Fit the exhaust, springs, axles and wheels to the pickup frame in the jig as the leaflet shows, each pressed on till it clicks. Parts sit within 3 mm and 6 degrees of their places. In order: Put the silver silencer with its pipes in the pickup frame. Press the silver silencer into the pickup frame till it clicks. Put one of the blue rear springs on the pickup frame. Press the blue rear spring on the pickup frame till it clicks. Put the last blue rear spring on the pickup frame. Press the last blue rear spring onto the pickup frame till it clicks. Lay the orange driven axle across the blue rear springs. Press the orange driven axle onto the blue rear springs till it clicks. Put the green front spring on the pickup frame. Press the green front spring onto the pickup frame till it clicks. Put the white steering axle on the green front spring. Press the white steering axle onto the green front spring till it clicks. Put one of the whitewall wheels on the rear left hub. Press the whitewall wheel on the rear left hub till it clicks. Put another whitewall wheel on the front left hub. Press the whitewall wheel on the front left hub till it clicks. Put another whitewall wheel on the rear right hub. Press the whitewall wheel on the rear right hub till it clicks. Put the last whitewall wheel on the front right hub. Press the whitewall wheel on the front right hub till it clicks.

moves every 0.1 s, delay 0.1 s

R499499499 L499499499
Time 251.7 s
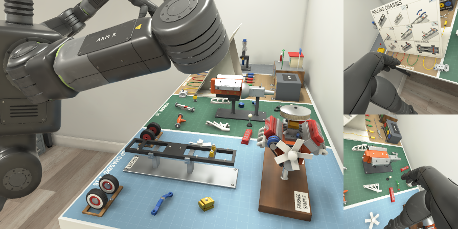C522 R516530449500600500585500552096t515488623i521606624m504606625r487607622l472604602e508512364 L477531559500600500415500448096t515512623i521394624m504394625r487393622l472396602e392523569

hold
Ri501500500r500489501l500498501
Ri502500500m501500500r500458494l502476507
Rm502500500r502436467l506446496
Rm502500500r503448447l507438468
Ri501500500r502475456l504462454
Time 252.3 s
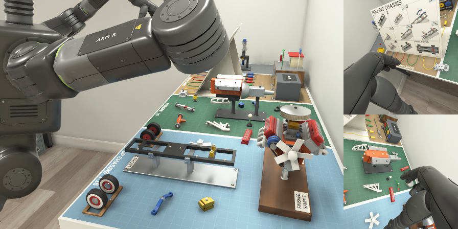C522 R516530449500600500585500552096t515488623i523605624m505606625r488551604l476564606e508512364 L477531558500600500415500448096t515512623i521394624m504394625r487393622l472396602e392523569

Rl502488462
Rl500500484
Ri500498501r500501495l501500494
R504502499500505500500t500506501i500491501m500494500 L499495500500505500500
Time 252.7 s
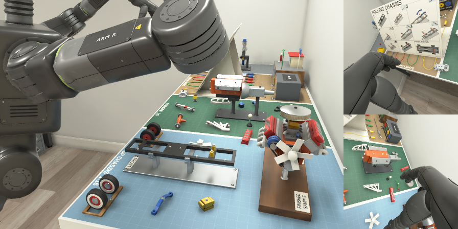C522 R516530449500600500585500552096t515488623i524605624m506606625r490539570l479539561e508512364 L477531558500600500415500448096t515512623i521394624m504394625r487393622l472396602e392523569

R511506499500514501500t500511501i500486501m500488500 L499489500500512500500
R520511498499525503500t500511501i500488500m500488500 L499485500500521500500
R526515498498533506500t500513500i500490499m500488500e504492518 L499483500500528500500
R529517498498537508500t500513500i500489500m500488500e500482516 L499482500500532499500
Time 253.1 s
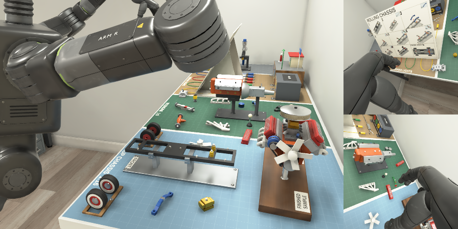C522 R522533448497600499595503530079t515499624i524591625m506595625r490540566l479539559e510511368 L477527559499600500406499467096t515512623i521394624m504394625r487393622l472396602e392522569

R529515497499538509500t500513500i500488500m500488500e495472515 L499482499500534499500
R526513496501538509500t500513500i500487500m500488500e494473515 L499483499500532499500
R524513496503538509500t500511500i500488500m500488500e495478516 L499484499501529500500
R522512496504538509500t500510500i500495500m500488500e499489516 L499486499501523500500
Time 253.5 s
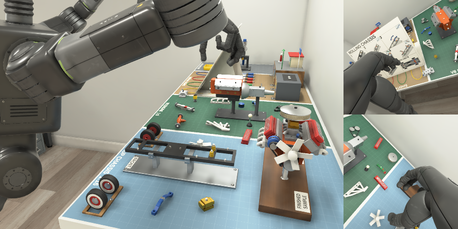C522 R532539448485599503597516482052t515513624i524578625m506582625r490540566l479539559e508502373 L477521559500600500400500508096t515512623i521394624m504394625r487393622l472396602e394522568

R521511495505538509500t500508500i500495500m500495500e500492515 L499487499500517500500
R518510495506538508500t500502500m500495500e501496513 L499491499500510500500
R516508495507539506500t500503500e502500509
R512509496506538504500t500505499i500497499m500496499 L499499499500501500500
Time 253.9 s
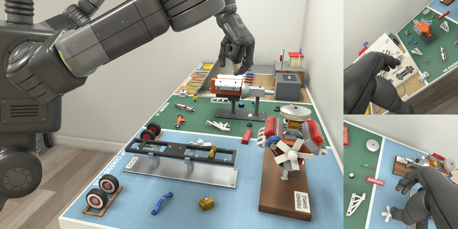C522 R542545447478595523566532431033t515522624i524570625m506571625r490540566l479539559e508499380 L477516559500600500406500534096t515512623i521394624m504394625r487393622l472396602e399519566

R511507497505539503500t501518496i499491498m500491497r500500497l500501498
R508507497504540502500t500503500i500498500m500498500r500500499l500501500 L499499499
R506505498502540500500t500496501i500503501m500503501l500500501
R504504498500540500500r500500501
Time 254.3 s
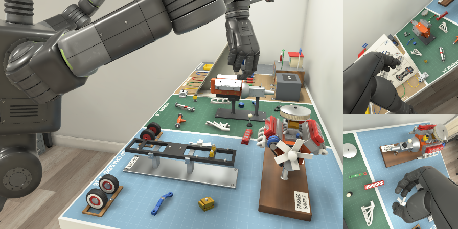C522 R546548447490592537524539411015t516534622i523564624m506564624r490540565l479540558e509500382 L477516559500600500406500535096t515512623i521394624m504394625r487393622l472396602e399519566

R502502499500539500500e501498513
R501501500500539500500
R499499501499540500500
R498499500499539501500
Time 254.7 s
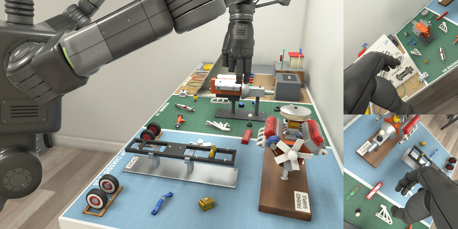C522 R549550447514592536466539414030t515525624i523569625m506569625r490540566l479539560e510500387 L477516559500600500406500535096t515512623i521394624m504394625r487393622l472396602e399519566

R498499500499540501500
R498499500499540501500
R498499501499540501500
R498499502499540502500
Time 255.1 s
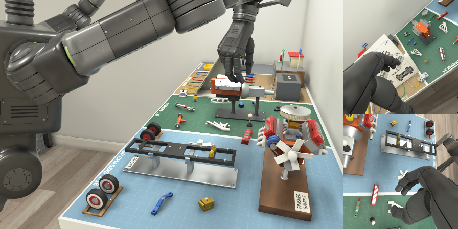C522 R549550447529593522425536445030t515525624i523569625m506569625r490540566l479539560e510501390 L477516559500600500406500535096t515512623i521394624m504394625r487393622l472396602e399519566

R499499502499540503500e500499507
R499499501500538502500
R499498500500534502500
R499499500500527502500
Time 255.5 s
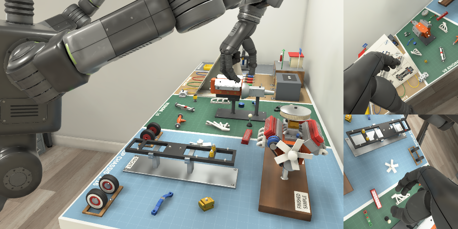C522 R549550447533594503406533493030t515525624i523569625m506570625r490540566l479539560e510501391 L477516559500600500406500535096t515512623i521394624m504394625r487393622l472396602e399519566

R500499500500519501500
R500499500500512500500
R499499499
hold
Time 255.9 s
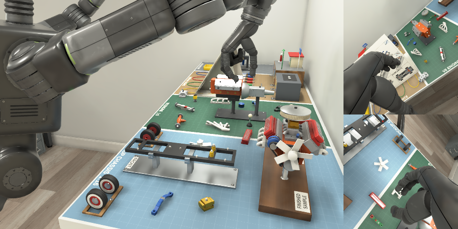C522 R549550447531595494407532516030t515525624i523569625m506570625r490540566l479539560e510501390 L477516559500600500406500535096t515512623i521394624m504394625r487393622l472396602e399519566

L499499499
hold
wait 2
R498498499 L498498499
hold
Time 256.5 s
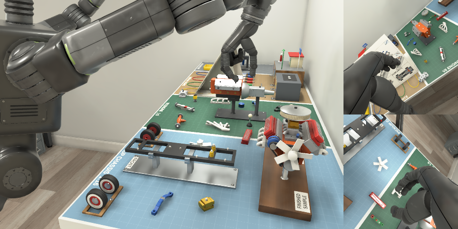C522 R549550447531595494407532517030t515525624i523569625m506570625r490540566l479539560e510501390 L477516559500600500406500535096t515512623i521394624m504394625r487393622l472396602e399519566

hold
hold
hold
B504503500
B510508499
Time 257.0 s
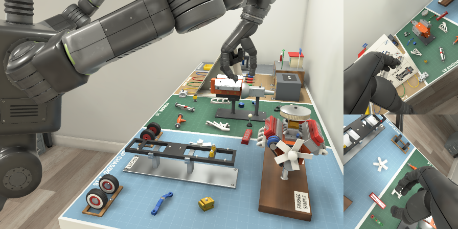C522 R548549447531595494407532517030t515525624i523569625m506570625r490540566l479539560e510501390 L477515559500600500406500535096t515512623i521394624m504394625r487393622l472396602e399519567

B517514498
B523519497
B529524497
B535529497
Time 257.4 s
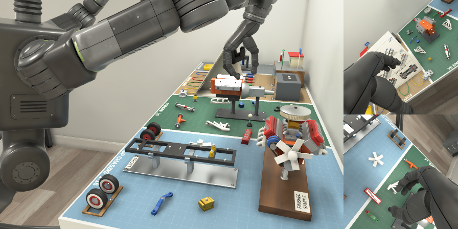C522 R553550457531595494407532518030t515525624i523569625m506570625r490540566l479539560e514501401 L482516569500600500406500535096t515512623i521394624m504394625r487393622l472396602e404519578

R499498500 B540533496
B545537495
B549540495
B552542495
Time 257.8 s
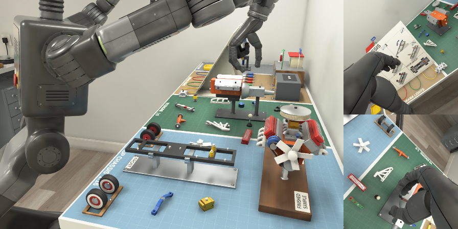C522 R561549477531595494407532519030t515525624i523569625m506570625r490540566l479539560e521501422 L492516590500600500407500536096t515512623i521394624m504394625r487393622l472396602e414519600

B555544495
B556546494
B558547494
B557547494
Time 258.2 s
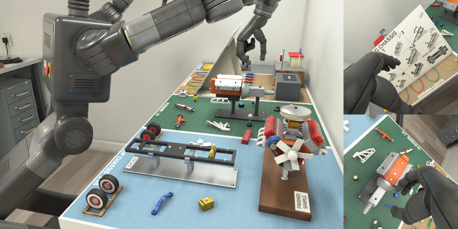C522 R572549503531595493407532520030t515525624i523569625m506570625r490540566l479539560e531501447 L504516617500600500407500538096t515512623i521394624m504394625r487393622l472396602e426519628

B557546495
B554544495
B552542495
B549540495
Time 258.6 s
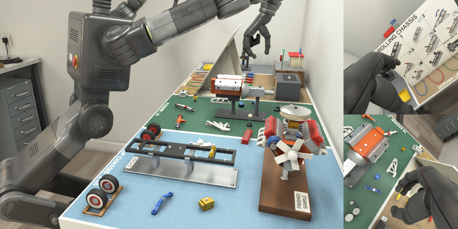C522 R583549528531595492408532522030t515525624i523569625m506570625r490540566l479539560e541501473 L517516644500600500408500539096t515512623i521394624m504394625r487393622l472396602e439519655

B545537495
B540533496
L499498497 B536529496
B530524497
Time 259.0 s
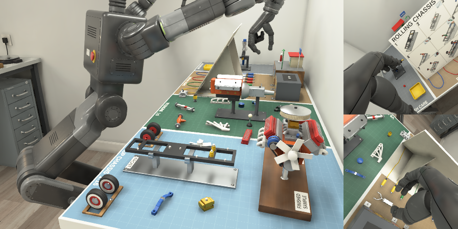C522 R591549547531595492408532523030t515525624i523569625m506570625r490540566l479539560e549501492 L527516663500600500409500541096t515512623i521394624m504394625r487393622l472396602e449519676

B524519498
B517514499
B511509499
hold
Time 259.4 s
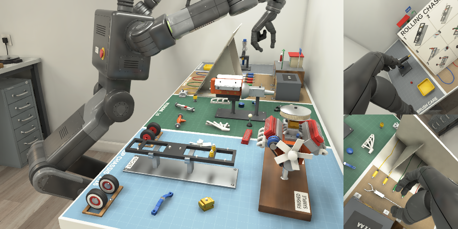C522 R596549556531595492408532523030t515525624i523569625m506570625r490540566l479539560e553501501 L532516672500600500409500541096t515512623i521394624m504394625r487393622l472396602e454519685

hold
hold
hold
hold
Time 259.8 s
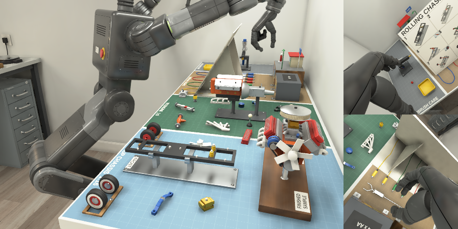C522 R595549555531595492408532523030t515525624i523569625m506570625r490540566l479539560e553501501 L532515671500600500409500541096t515512623i521394624m504394625r487393622l472396602e454519685

hold
hold
hold
hold
